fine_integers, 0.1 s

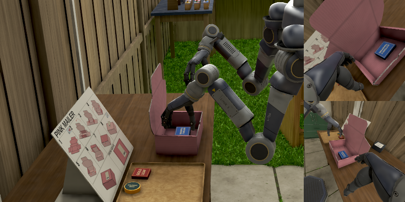R 397 -265 953, -20 38 -90, 78 62 9, 96, tips 15 -12 123, 21 106 124, 4 107 125, -13 107 122, -28 104 102. L 461 108 908, 1 0 -100, -94 34 -1, 79, tips 15 0 125, 21 -93 126, 4 -93 126, -13 -94 122, -28 -95 107. Base. Camera 302 1637 1595, 16 -92 -36, -99 -14 -7
39699,-26528,95263,-11793,-24963,-3779,9600,1484,-1200,12281,2076,10554,12420,358,10674,12539,-1294,10669,12163,-2817,10430,10227,46085,10828,90790,-17995,25695,-77,7870,1480,30,12469,2125,-9337,12551,390,-9343,12552,-1258,-9378,12190,-2750,-9490,10707,0,0,0

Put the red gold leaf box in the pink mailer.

39712,-26509,95259,-11794,-24966,-3774,9600,1559,-1168,12285,2068,10575,12457,353,10677,12534,-1289,10672,12159,-2808,10446,10211,45942,15400,91213,-16782,26587,19,7875,1487,19,12472,2121,-9356,12548,394,-9363,12552,-1255,-9398,12189,-2751,-9506,10722,-8,-23,0
